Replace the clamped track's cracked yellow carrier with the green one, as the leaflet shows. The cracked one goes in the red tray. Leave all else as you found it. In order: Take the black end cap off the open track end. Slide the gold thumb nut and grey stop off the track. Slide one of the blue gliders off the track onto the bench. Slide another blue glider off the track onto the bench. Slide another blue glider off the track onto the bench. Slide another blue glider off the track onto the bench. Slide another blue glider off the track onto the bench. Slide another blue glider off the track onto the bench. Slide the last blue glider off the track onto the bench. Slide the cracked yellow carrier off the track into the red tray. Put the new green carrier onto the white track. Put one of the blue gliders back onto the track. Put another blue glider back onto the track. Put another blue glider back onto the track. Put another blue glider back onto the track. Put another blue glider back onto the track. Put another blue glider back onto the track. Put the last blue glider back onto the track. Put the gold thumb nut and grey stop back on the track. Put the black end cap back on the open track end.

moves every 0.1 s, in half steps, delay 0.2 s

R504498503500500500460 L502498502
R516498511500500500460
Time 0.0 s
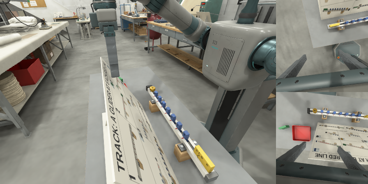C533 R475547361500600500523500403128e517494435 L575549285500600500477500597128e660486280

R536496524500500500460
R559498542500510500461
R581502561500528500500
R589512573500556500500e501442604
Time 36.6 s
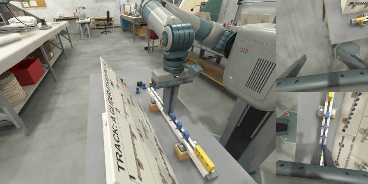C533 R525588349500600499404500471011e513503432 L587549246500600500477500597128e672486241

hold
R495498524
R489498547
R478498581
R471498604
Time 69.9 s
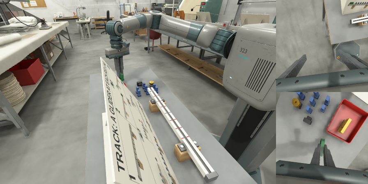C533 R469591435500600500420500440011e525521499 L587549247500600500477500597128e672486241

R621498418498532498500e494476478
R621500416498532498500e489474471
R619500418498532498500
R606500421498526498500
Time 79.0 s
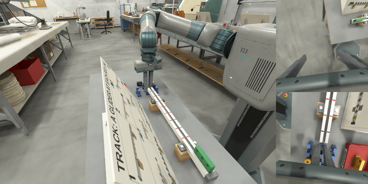C533 R508600404500600500404500471011e520516487 L587549246500600500477500597128e672486241

R510450471
R509474473
R508492479
R507498483
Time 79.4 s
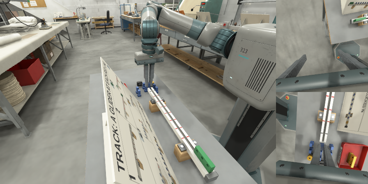C533 R509589401500600500404500471011e521510485 L587549246500600500477500597128e672486241

R506500489498500500500
hold
hold
R502498502
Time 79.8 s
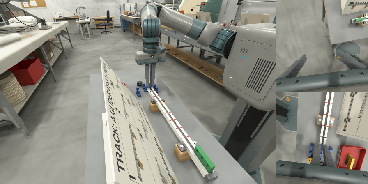C533 R510588398500600500404500471011e519509481 L587549246500600500477500597128e672486241

hold
hold
R508498479
R516498452
R527498418e477480414
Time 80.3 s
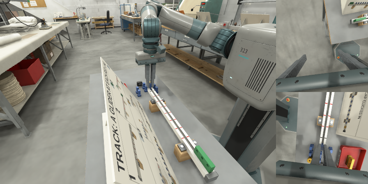C533 R510588397500600500404500472011e519509481 L587549246500600500477500597128e672486241

R534498393
R539498377
R540498371
R540498371
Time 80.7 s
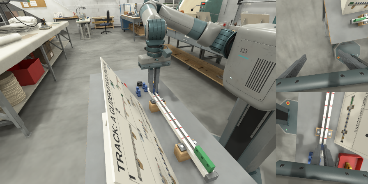C533 R514588383500600500404500472011e516506470 L587549246500600500477500597128e672486241

R540498371e492488366
R540498371
R540498371
R540498371498500502500
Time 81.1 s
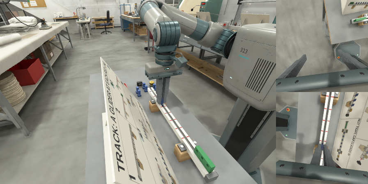C533 R521588361501600500404501472011e513504447 L587549246500600500477500597128e672486241

R540498371
R540500373
R539498377e529506375
R534498395
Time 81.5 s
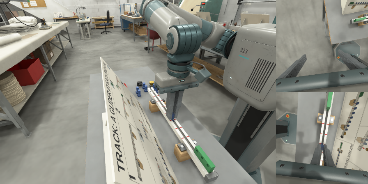C533 R528588337500600500404500472011e515504419 L587549246500600500477500597128e672486241

R526498420
R516498452
hold
R503498496
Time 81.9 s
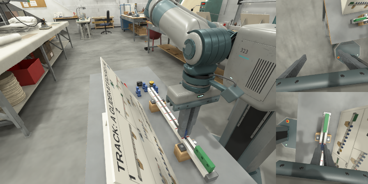C533 R533588322500600500404500472011e519505406 L587549246500600500477500597128e672486241

hold
hold
hold
R502498502500500500521
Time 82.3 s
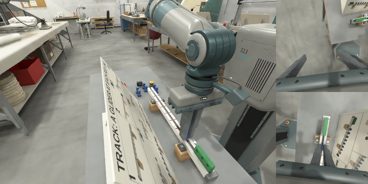C533 R533588320500600500404500472011e520505403 L587549247500600500477500597128e672486241

hold
hold
hold
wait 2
R494498527
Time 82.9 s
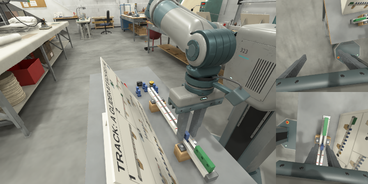C533 R533588320500600500404500472032e520505403 L587549246500600500477500597128e672486241

R485496556
R473494593
R466494618
R463496633
R462496637e480494631
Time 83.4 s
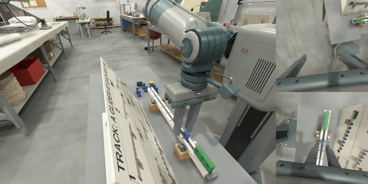C533 R530588330500600499404500472032e516504416 L587549246500600500477500597128e672486241

R464498640e486496632
R462498637e493498633
R462498639
R462498639
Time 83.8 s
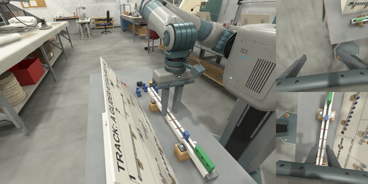C533 R524588349500600499404500472032e513503433 L587549246500600500477500597128e672486241

R462498639
R462500639e518516632
R462500639
R462502637
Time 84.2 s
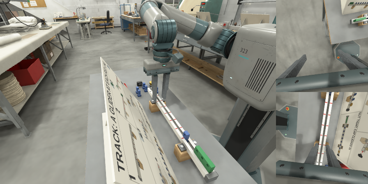C533 R518588372500600499404499472032e514505457 L587549246500600500477500597128e672486241

R463512635
R463522631e538536614
R469526612
R476522587
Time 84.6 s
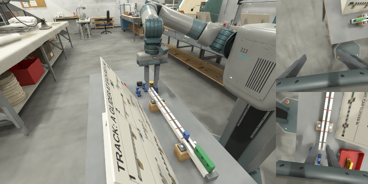C533 R511588395500600499404500472032e519509480 L587549246500600500477500597128e672486241

R487514553
hold
hold
hold
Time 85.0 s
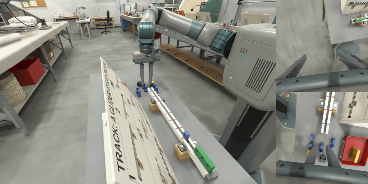C533 R506592412500600499404500472032e525515495 L587549247500600500477500597128e672486241

hold
hold
R502514502
R502528502
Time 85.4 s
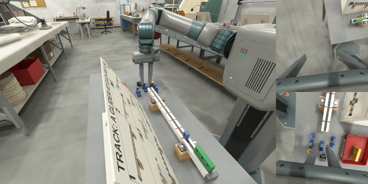C533 R506593412500600500404500472032e525515495 L587549246500600500477500597128e672486241

R502542502
R502540502
R502528500
R502514500
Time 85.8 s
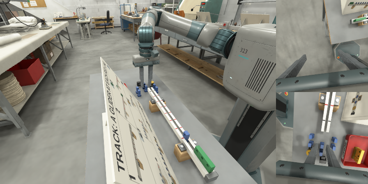C533 R506597412500600500404500472032e524517495 L587549246500600500477500597128e672486241

hold
hold
hold
R502498502500500500468
hold
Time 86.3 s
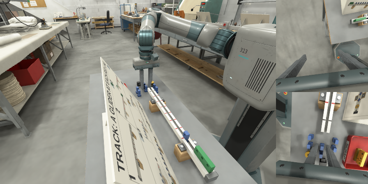C533 R506600412500600500404500472032e523519495 L587549246500600500477500597128e672486241

hold
hold
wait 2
R502482500
R503464495e502476490
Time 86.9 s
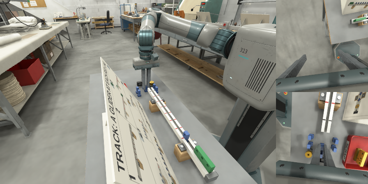C533 R506600412500600500404500472011e523519495 L587549246500600500477500597128e672486241

R509444475
R515436454
R520446441
R520460441
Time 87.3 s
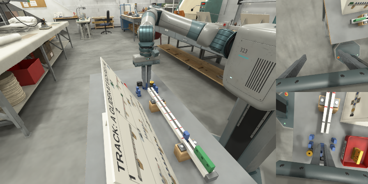C533 R507594410500600500404500472011e523515494 L587549247500600500477500597128e672486241

R515480454
R511490467500500500500
R508496479
R507498483
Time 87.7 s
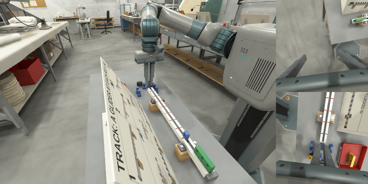C533 R509588401500600500404500472011e521510485 L587549246500600500477500597128e672486241

hold
hold
hold
hold
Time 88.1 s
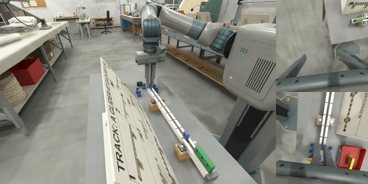C533 R510588398500600500404500472011e519509482 L587549246500600500477500597128e672486241

R509498477e493490474
R516498450e486484448
R528498414
R535498389
R540498373
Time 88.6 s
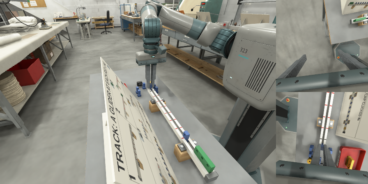C533 R511588395500600500404500472011e518508478 L587549247500600500477500597128e672486241

R541498369e478484365
R541498369e487484365
R541498369
R541498369
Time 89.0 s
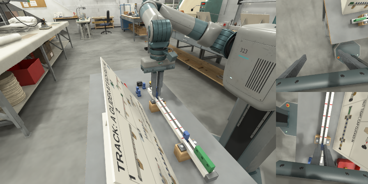C533 R517588375500600501404500472011e514505458 L587549246500600500477500597128e672486241

R541498369
R541498369
R540498373e518502371
R536498393
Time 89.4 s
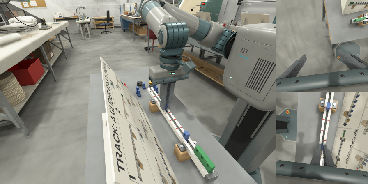C533 R523588352500600501404501472011e513504435 L587549246500600500477500597128e672486241

R527498416
R518498451
hold
R503498496
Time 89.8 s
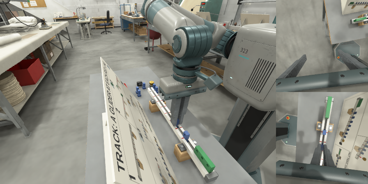C533 R529588333500600501404501472011e516504415 L587549246500600500477500597128e672486241

hold
hold
hold
R502500502500500500521
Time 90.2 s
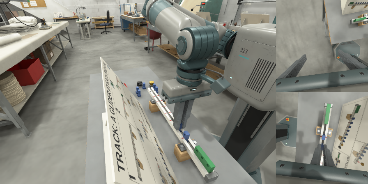C533 R530588330500600500404500472011e517504412 L587549247500600500477500597128e672486241

hold
hold
hold
hold
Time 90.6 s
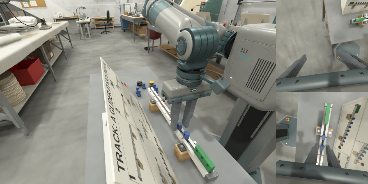C533 R530588330500600500404500472032e517504412 L587549246500600500477500597128e672486241

hold
R495496525
R487494553
R480492588
R477494614
R478496630e486492622
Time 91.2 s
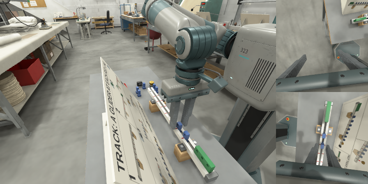C533 R529588333500600500404500472032e516504415 L587549246500600500477500597128e672486241

R481498635
R483498635
R483498635
R483498637e510506633
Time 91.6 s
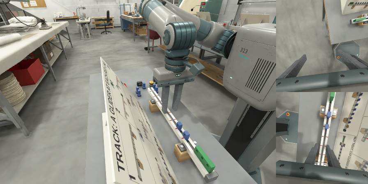C533 R525588353500600500404500472032e513503435 L587549247500600500477500597128e672486241

R483498637e518508634
R483498635e524512633
R485500636e528518632
R487508634e533526631
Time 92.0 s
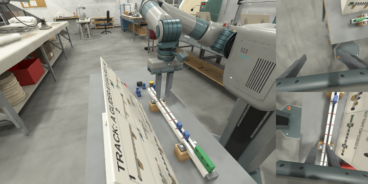C533 R522588375500600499404500472032e515503459 L587549246500600500477500597128e672486241

R492516629e536530624
R501526608
R506528581
R507520546
